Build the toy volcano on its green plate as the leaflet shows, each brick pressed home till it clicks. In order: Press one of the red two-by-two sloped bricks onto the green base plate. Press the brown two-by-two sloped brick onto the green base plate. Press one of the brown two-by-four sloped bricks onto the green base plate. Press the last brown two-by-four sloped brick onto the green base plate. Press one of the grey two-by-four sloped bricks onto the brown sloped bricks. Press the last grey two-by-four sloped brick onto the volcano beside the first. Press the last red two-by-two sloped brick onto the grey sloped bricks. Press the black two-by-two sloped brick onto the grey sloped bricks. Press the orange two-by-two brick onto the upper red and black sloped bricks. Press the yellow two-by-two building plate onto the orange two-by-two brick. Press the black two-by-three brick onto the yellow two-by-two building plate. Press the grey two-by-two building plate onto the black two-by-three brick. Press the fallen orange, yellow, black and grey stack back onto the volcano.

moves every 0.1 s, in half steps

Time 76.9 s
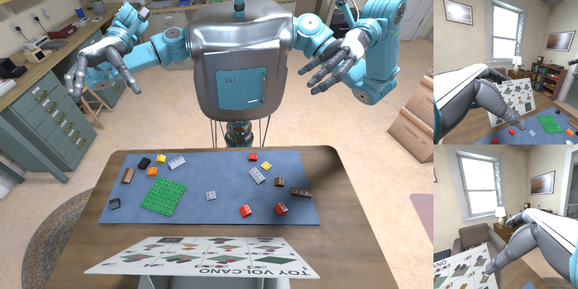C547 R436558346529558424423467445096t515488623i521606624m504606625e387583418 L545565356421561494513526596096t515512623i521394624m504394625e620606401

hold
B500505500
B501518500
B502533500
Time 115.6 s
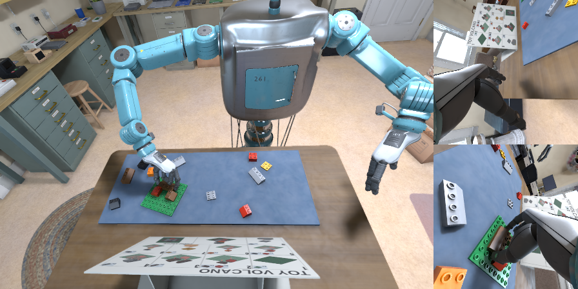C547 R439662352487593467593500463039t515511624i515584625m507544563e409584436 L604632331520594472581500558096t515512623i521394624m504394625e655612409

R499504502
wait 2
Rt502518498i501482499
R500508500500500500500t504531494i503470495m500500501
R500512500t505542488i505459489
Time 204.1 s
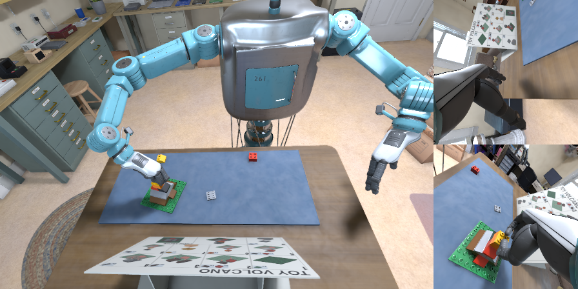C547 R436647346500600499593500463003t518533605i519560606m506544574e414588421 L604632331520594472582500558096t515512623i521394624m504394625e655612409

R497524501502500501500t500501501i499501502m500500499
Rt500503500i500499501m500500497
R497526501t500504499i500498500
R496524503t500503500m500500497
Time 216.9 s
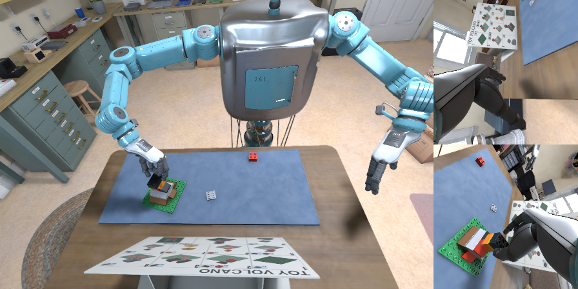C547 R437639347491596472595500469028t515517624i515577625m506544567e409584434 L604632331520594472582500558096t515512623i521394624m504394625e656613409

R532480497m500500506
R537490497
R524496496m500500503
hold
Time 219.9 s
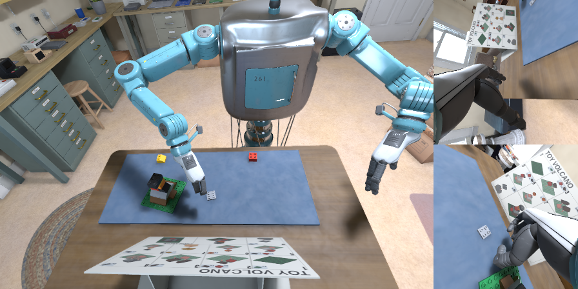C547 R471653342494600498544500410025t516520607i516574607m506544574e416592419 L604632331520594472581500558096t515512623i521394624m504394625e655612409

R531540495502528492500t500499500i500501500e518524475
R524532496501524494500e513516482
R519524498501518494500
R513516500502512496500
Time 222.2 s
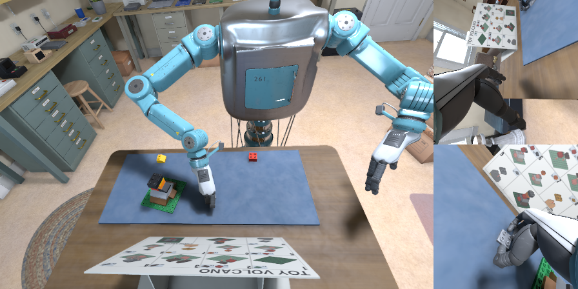C547 R479670341500600499517499401022t517522606i516573607m506544575e422602413 L604632331520594472581500558096t515512623i521394624m504394625e655613409

Ri501495500
Ri501495500
Rt500502500i500495500
Rt500503500i500495500
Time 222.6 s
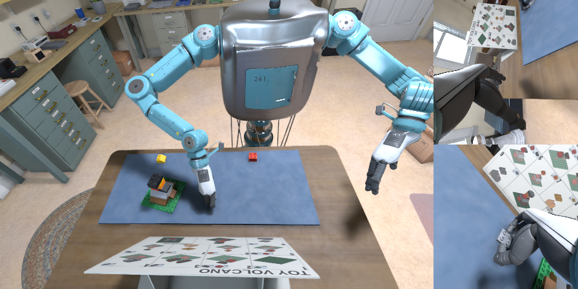C547 R479670341501600499516499401018t517524606i517569607m506544575e422602413 L604632331520594472582500558096t515512623i521394624m504394625e655613409

Ri500498500
Rt500500499m500500499
Rt500502499i500497499m500500497
Rt500503498i501495498
Rm500500497
Rt501504499i501494499m500500497
Rm500500497
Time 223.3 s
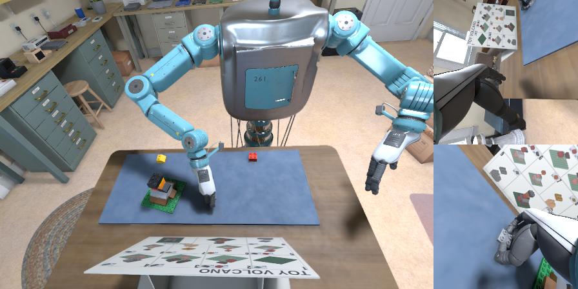C547 R479670341500600500517500401016t517525606i517568607m506544571e422602413 L604632331520594472582500558096t515512623i521394624m504394625e655613409

Rm500500497
Rt500504499m500500497
hold
R499502502m500500497
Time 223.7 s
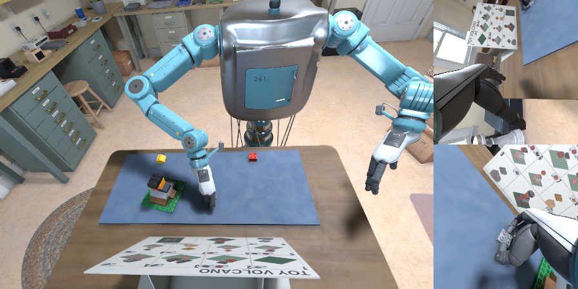C547 R479670341500600500517500401016t517525606i517568608m507544567e422602413 L604632331520594472582500558096t515512623i521394624m504394625e655613409

R499498502
R499490502m500500497
R500484500
R500480500
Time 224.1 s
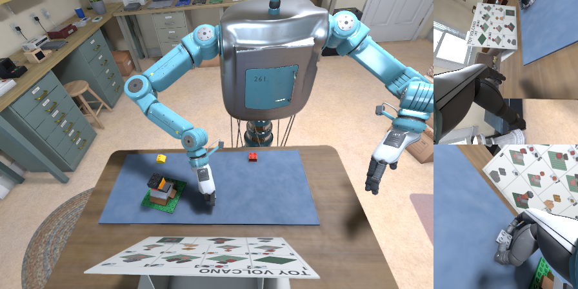C547 R479668342500600500517500401015t517525607i517567608m507544564e422601413 L604632331520594472582500558096t515512623i521394624m504394625e655613409

R500480500m500501499
R500478500
R500478500
R500478500
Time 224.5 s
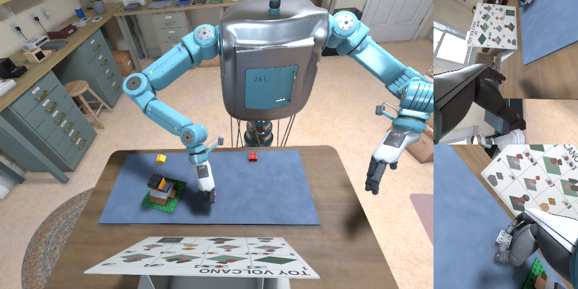C547 R479664342500600500517500401016t517525607i517567608m507545563e421599413 L604632331520594472582500558096t515512623i521394624m504394625e655612409

R500480500
R500488500
R500494500
hold
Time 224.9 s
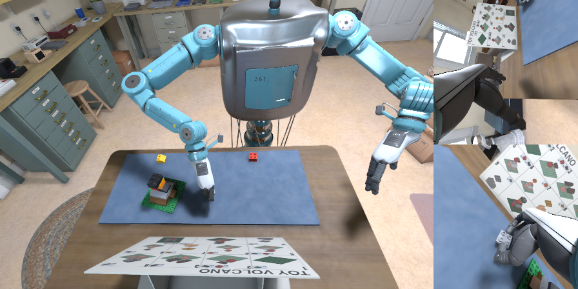C547 R479661342500600500517500401016t517525607i517567608m507545563e421598413 L604632331520594472582500558096t515512623i521394624m504394625e655613409

hold
hold
R485486500500490500500
R467470500500476500500
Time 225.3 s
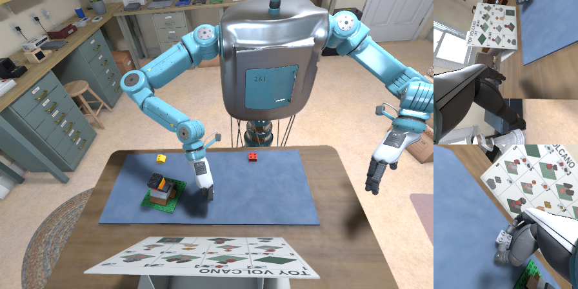C547 R477659342500600500522500402016t517525607i517567608m507545563e420597414 L604632331520594472582500558096t515512623i521394624m504394625e655613409

R445452501502462501500
R431442501502452501500
R423436499500448500500
R420438500500446500500
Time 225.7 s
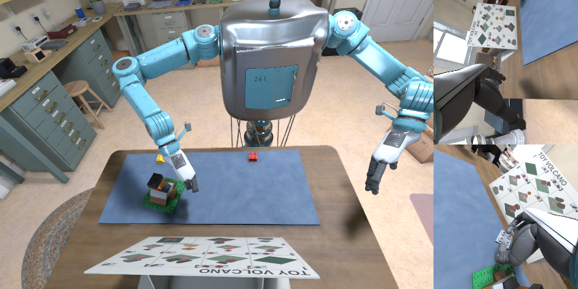C547 R462646342499600500553501415016t517525607i517567608m507545563e414588422 L604632331520594472582500558096t515512623i521394624m504394625e655613409

R416442500500442500500
R411450501500436500500
R414464500501434498500
R422482501501440498500
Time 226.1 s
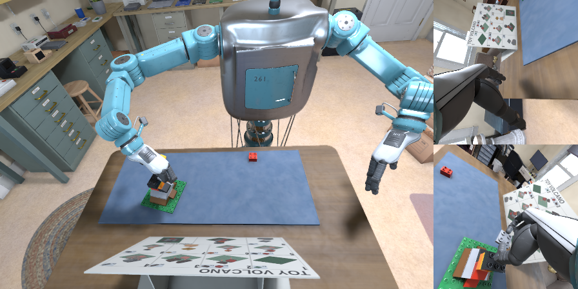C547 R446637342500600500582500443016t517525607i517567608m507545563e413586423 L604632331520594472582500558096t515512623i521394624m504394625e655613409

R436500501500450500500
R455514501500464500500
R473516501502478501500
R488510501501490503500
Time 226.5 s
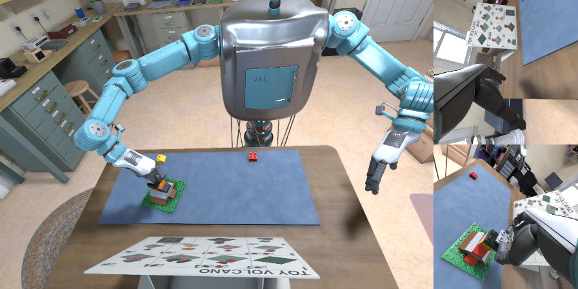C547 R435639342501600500594499467016t517525607i517567608m507545563e416588417 L604632331520594472581500558096t515512623i521394624m504394625e655613409

Re500492500
hold
hold
hold
R499506502
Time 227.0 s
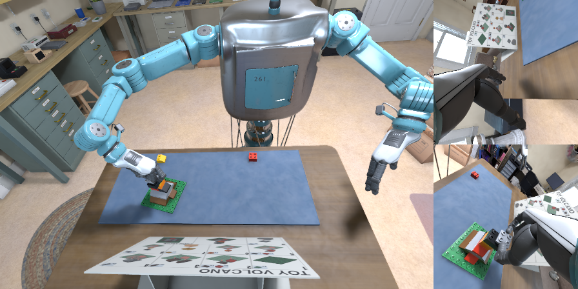C547 R435639342500600500595500468016t517525607i517567608m507545563e416587416 L604632331520594472582500558096t515512623i521394624m504394625e655612409

R498510504
R499512502
R499510502
R498506499
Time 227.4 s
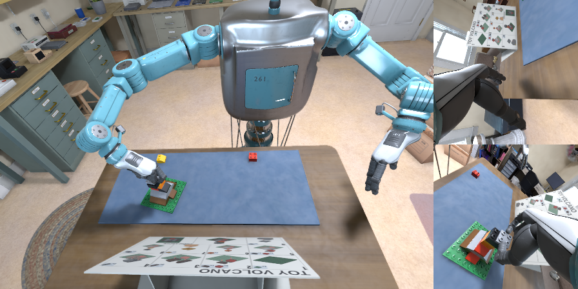C547 R435641343500600500595500468016t517525607i517567608m507545563e416587417 L604632331520594472582500558096t515512623i521394624m504394625e655613409

R495504497
R495502496
R500502496
R504500495
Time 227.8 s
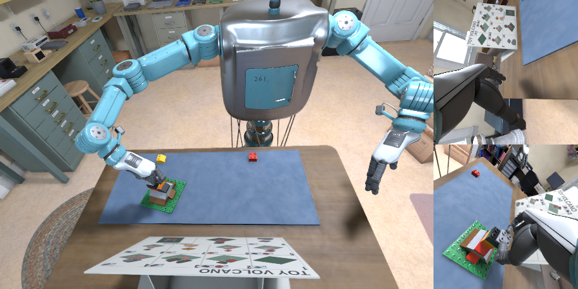C547 R434641342500600500595500468016t517525607i517567608m507545563e417588416 L604632331520594472582500558096t515512623i521394624m504394625e655612409

R505500498
R506500501
R503500504
R498500504
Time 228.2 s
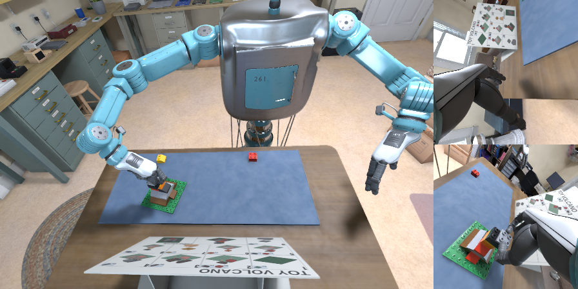C547 R435641342500600500595500468016t517525607i517567608m507545563e417588416 L604632331520594472582500558096t515512623i521394624m504394625e655613409

R496500500
R496502500
R500504500
hold
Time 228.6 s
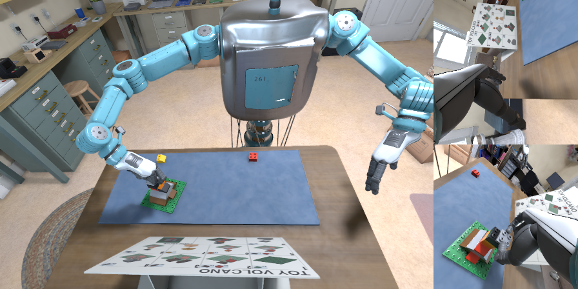C547 R435641342500600500595500468016t517525607i517567608m507545563e417588416 L604632331520594472582500558096t515512623i521394624m504394625e655612409

hold
Rt500502499i500497499
R500502500t500500501i500499500
Rt500499500i500501500
Rt500498500i500502500
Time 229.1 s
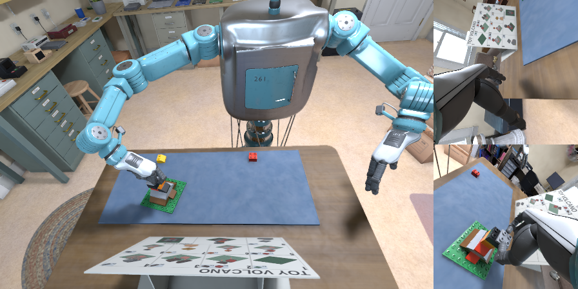C547 R435641342500600500595500468017t517525607i517568608m507545563e417588416 L604632331520594472581500558096t515512623i521394624m504394625e655613409

Rt500497500i500503500
Rt500496500i500503500
Rt498493500i499507500m500499504
Rt499495500m500499506
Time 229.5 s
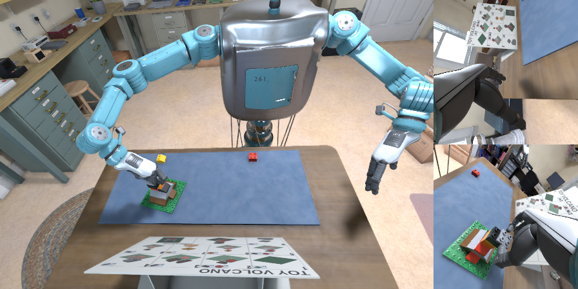C547 R435642342500600500595500468023t517520607i517572608m507544564e417588416 L604632331520594472582500558096t515512623i521394624m504394625e655613409

Rm500500507
Rm500500506
Rm500500505
hold
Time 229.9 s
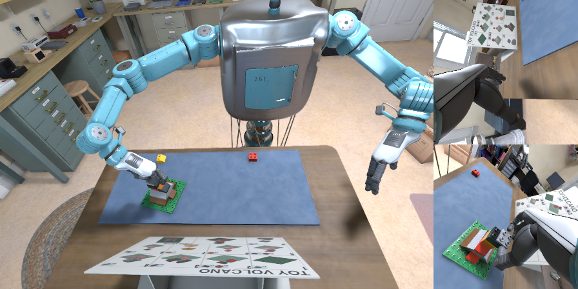C547 R435642342500600500595500468028t516517607i516576608m507544572e417588416 L604632331520594472582500558096t515512623i521394624m504394625e655612409

R500496500m500500502
R500488500
R500482500
R499480502
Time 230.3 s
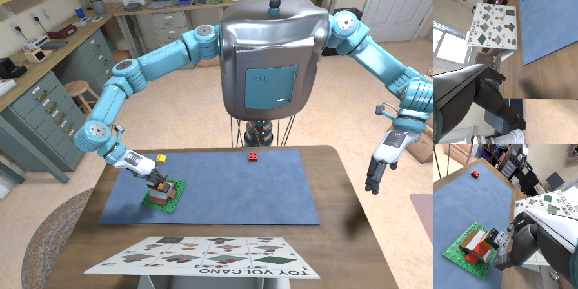C547 R435639342500600500595500468028t516517607i516576608m506544574e417587416 L604632331520594472582500558096t515512623i521394624m504394625e655612409

R499486502
R500494500
hold
hold
Rt501506500i501494500
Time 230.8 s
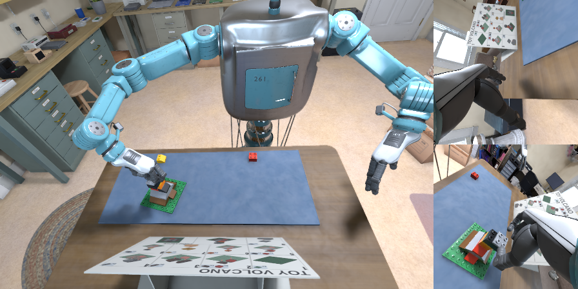C547 R435638342500600500595500468028t516517607i516576608m506544574e416587416 L604632331520594472582500558096t515512623i521394624m504394625e655613409

Rt501512500i501488500
Rt501512500i501488500
hold
Ri501494499
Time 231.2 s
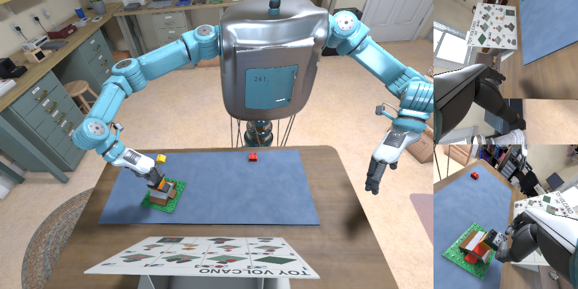C547 R435638342500600500595500468009t517530607i518564608m507544574e416587416 L604632331520594472582500558096t515512623i521394624m504394625e655612409

Rt501503499
Rt500495499
Rt500498499i501496499m500500498
Rt500502500i500499500m500500501
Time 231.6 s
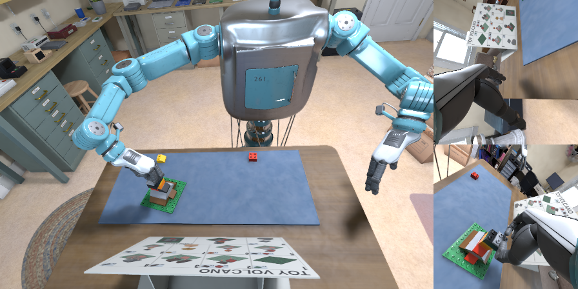C547 R435638342500600500595500468009t517528606i518560607m507544573e416587416 L604632331520594472582500558096t515512623i521394624m504394625e655612409

Rt500504500
Rt500504500
Rt500500499i500499499m499500500
Rt500501500i500501500
R500502500
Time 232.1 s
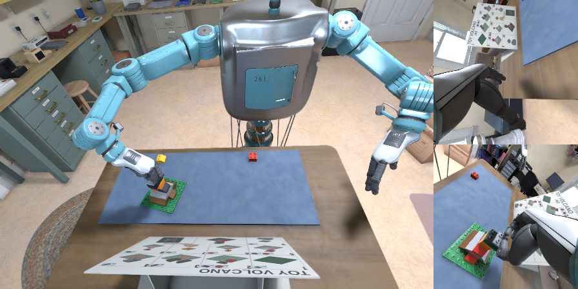C547 R435638342500600500595500468004t517532606i518560607m506544574e416587416 L604632331520594472582500558096t515512623i521394624m504394625e655612409

hold
R500502500
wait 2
R500502500
hold
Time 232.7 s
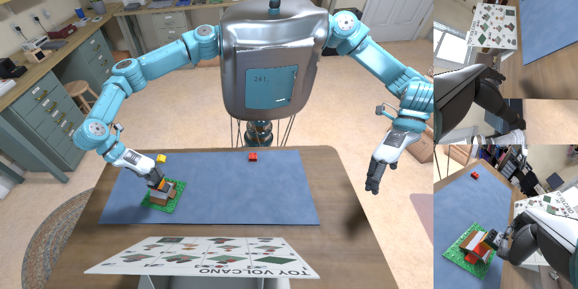C547 R435638342500600500595500468004t517533606i518561607m506544574e416587416 L604632331520594472582500558096t515512623i521394624m504394625e655612409

R500502500
R500504500
R500508500
R500512500
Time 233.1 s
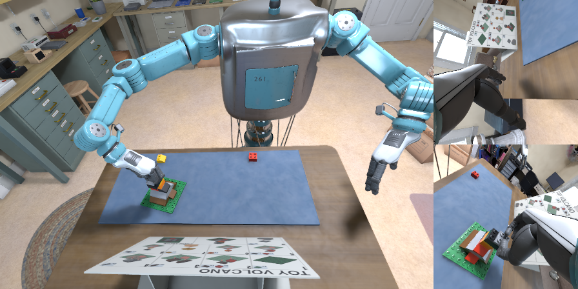C547 R435639342500600500595500468004t517533606i518561607m506544574e416587416 L604632331520594472582500558096t515512623i521394624m504394625e655612409

R500514500
R500516500
R498518499t500500501i499500501
R498522499i499501502
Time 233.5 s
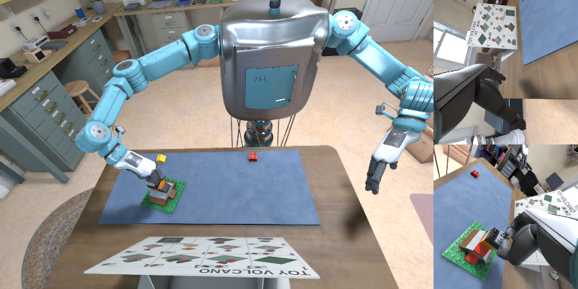C547 R435641342500600499595500468003t517533605i518560606m506544574e417588416 L604632331520594472582500558096t515512623i521394624m504394625e655612409

R499524502t500501500i499500501
R497526501t501503500i500499501m501500498
R497526501t501504499i500498500m501500497
Rm500500497
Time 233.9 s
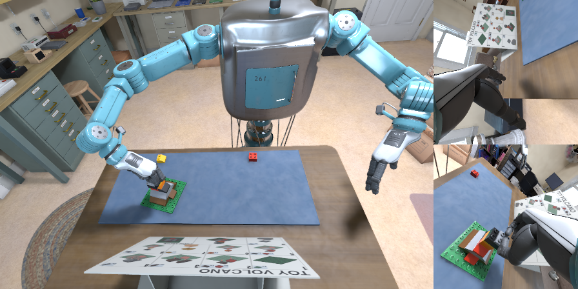C547 R435641342501600499595499468000t518536604i519558604m506544572e417588416 L604632331520594472581500558096t515512623i521394624m504394625e655613409

Rm500500497
Ri500499502m500500497
hold
R496516505t500497505i499501505
R494508504t500487514i497512515m500500502
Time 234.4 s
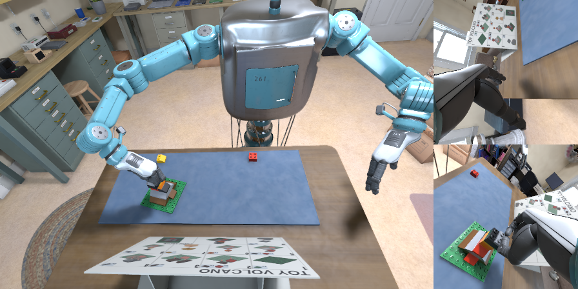C547 R435641342500600499595499468000t518538604i519557605m506544568e417588416 L604632331520594472581500558096t515512623i521394624m504394625e655613409

R494498504t498473520i496525520m500500505
R494496504t497468518i496534518m500500505
R494506499t496468512i498532510m500500504
R483516499499502502500t496462506i500513502
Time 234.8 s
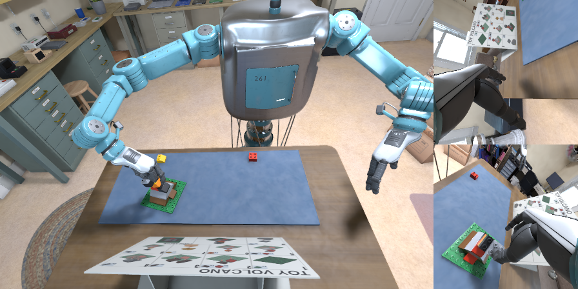C547 R434638342499600500595501468045t516507624i515591625m506543574e417587416 L604632331520594472582500558096t515512623i521394624m504394625e655612409

R481520493496504500500t498472499
R479498493493506501500t499486498
R477488492490508502500t500504500
R468488487489508504500t500511502
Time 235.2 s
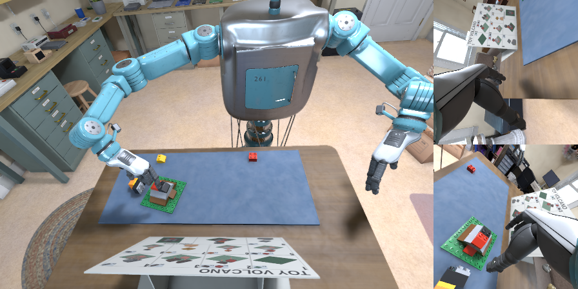C547 R429638340498600494593500463059t515493624i515592626m506543574e416587417 L604632331520594472582500558096t515512623i521394624m504394625e655612409

R460486486489510506500t500511501
R455480483486512507500
R451474482483514508500
R446472479483516508500
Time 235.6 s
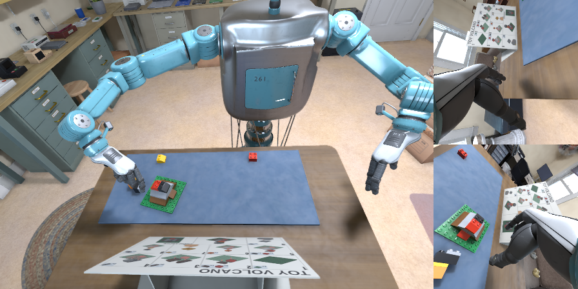C547 R419633336492598484589500455051t515502624i515592626m506543574e415586420 L604632331520594472582500558096t515512623i521394624m504394625e656612409

R446476479485514508500
R452480480485514508500e496488505
R457486482485512508500
R462494487488510507500
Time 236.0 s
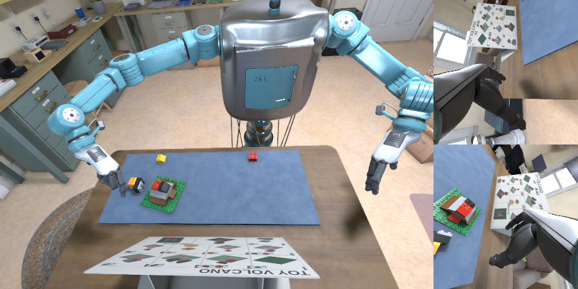C547 R409629331484596475585500447051t515502624i515592626m506543574e414584421 L604632331520594472582500558096t515512623i521394624m504394625e655613409

R470502488493508506500
R480504491494506504500
R489504495496504505500
R494502499
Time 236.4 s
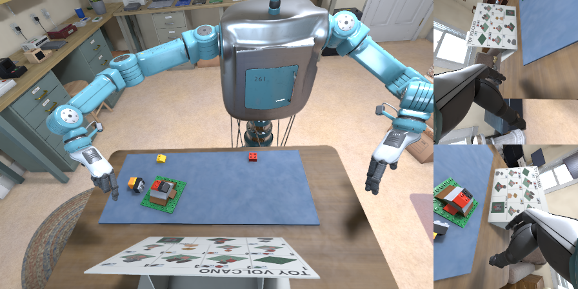C547 R405630330480594472582500443051t515502624i515592626m506543574e414584421 L604632331520594472582500558096t515512623i521394624m504394625e655613409

hold
hold
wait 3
R503500499
hold
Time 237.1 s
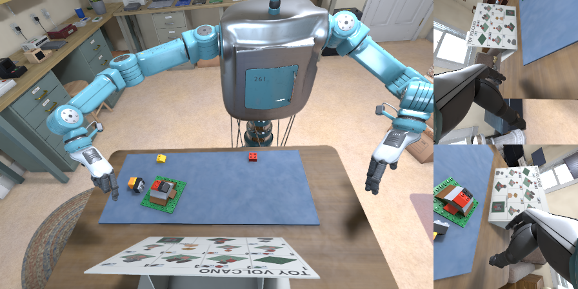C547 R405630330480594472582501443051t515502624i515592626m506543574e414584421 L604632331520594472582500558096t515512623i521394624m504394625e655613409

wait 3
Rt500497501i500504500
Rt500492500i500509499
Rt500488499i500511498
Rt500490498i500509498
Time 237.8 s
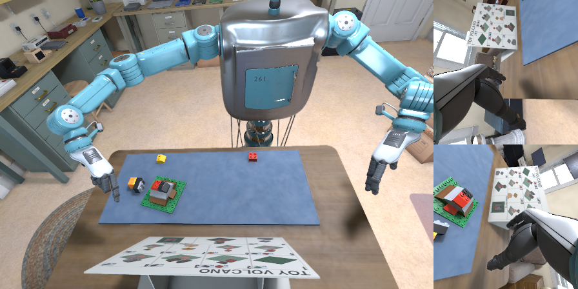C547 R405630330480594472582501443066t515492624i515602624m506543574e414584421 L604632331520594472582500558096t515512623i521394624m504394625e655613409

hold
hold
Rt501499500
hold
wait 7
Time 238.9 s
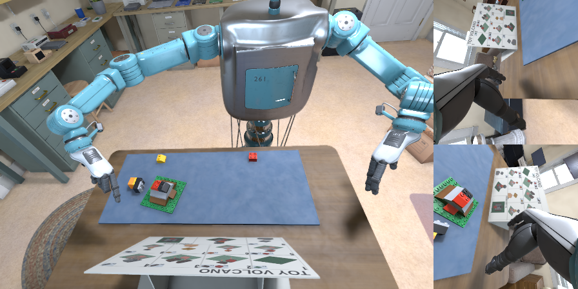C547 R405630330480594472582501443072t515488623i515606623m506543574e414584421 L604632331520594472582500558096t515512623i521394624m504394625e655613409

R502502510497512501500t500509501i500488502
R504508520496524503500t500515501i500484502
R509518533493538506500t500514501i500491501
R514532537491550509500t499505500i500494500
